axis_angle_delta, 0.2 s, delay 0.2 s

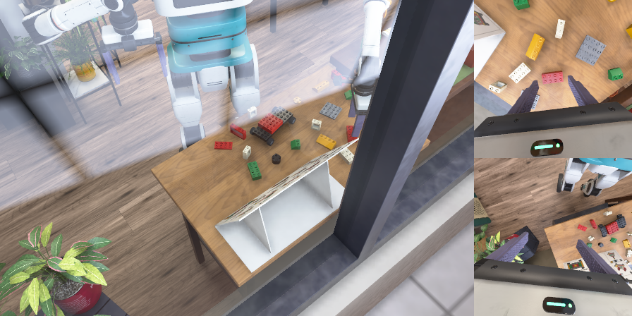R 377 -227 372, 0 0 -100, 0 100 0, 128. L 446 444 65, 0 0 -100, -98 20 0, 78. Base. Camera 1348 -73 1215, -59 6 -81, 17 98 -5

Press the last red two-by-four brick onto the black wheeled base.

right position: 0.0 0.0 0.0
left position: 0.2 0.2 -0.2; rotation: 0.26 -0.24 -0.93 1.2
base: 0.0 0.0 0.0
